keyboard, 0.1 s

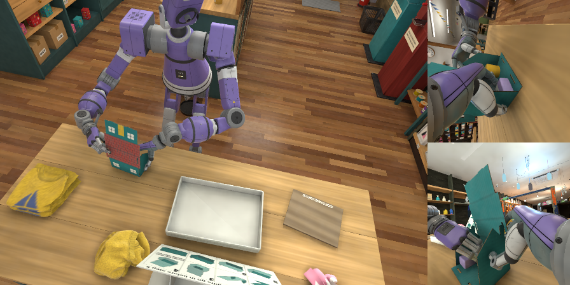R -359 955 718, 79 47 -38, -2 -61 -79, 41, tips 15 8 118, 16 86 118, 6 43 74, -10 40 66. L -247 1022 687, -24 76 -60, 94 4 -33, 41, tips 14 -20 124, 21 -75 125, 5 -76 125, -12 -70 122. Base. Camera 1042, 6 77 63, 100 -8 0

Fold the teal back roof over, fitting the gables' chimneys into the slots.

R> w1 q2 j1 x1 L> x15
